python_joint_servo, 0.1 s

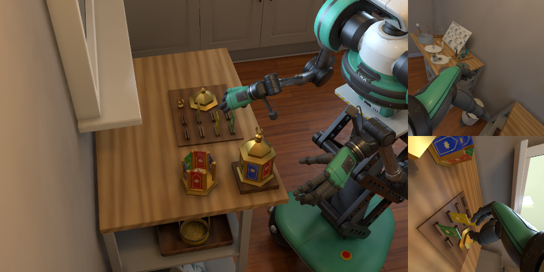R joints -7 16 -8 131 -31 -89 4, 385 -336 148, -10 -62 -78, 99 -17 1, 19, tips 15 30 124, 24 64 126, 6 64 126, -10 41 66, -22 39 59. L joints 24 12 4 133 12 -88 70, 534 217 392, 59 -56 -58, -70 -71 -3, 96, tips 15 12 123, 21 -106 124, 4 -106 125, -13 -107 122, -28 -104 102. Torso joints 276. Base. Camera 1137 772 1298, -36 -62 -70, -86 50 -1
right.servo_j([-0.131, 0.281, -0.137, 2.289, -0.545, -1.558, 0.073])
right.gripper.move(0.019)
right.move_thumb(0.015, 0.030, 0.124)
right.move_index(0.024, 0.064, 0.126)
right.move_middle(0.006, 0.064, 0.126)
right.move_ring(-0.010, 0.041, 0.066)
right.move_little(-0.022, 0.039, 0.059)
left.servo_j([0.423, 0.208, 0.065, 2.313, 0.216, -1.531, 1.225])
left.gripper.move(0.096)
left.move_thumb(0.015, 0.012, 0.123)
left.move_index(0.021, -0.106, 0.124)
left.move_middle(0.004, -0.106, 0.125)
left.move_ring(-0.013, -0.107, 0.122)
left.move_little(-0.028, -0.104, 0.102)
torso.move(0.276)
base.move(0.000, 0.000, 0.000)

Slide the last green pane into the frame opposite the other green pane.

right.servo_j([-0.125, 0.229, -0.139, 2.245, -0.631, -1.628, 0.147])
right.move_ring(-0.010, 0.041, 0.065)
right.move_little(-0.021, 0.040, 0.058)
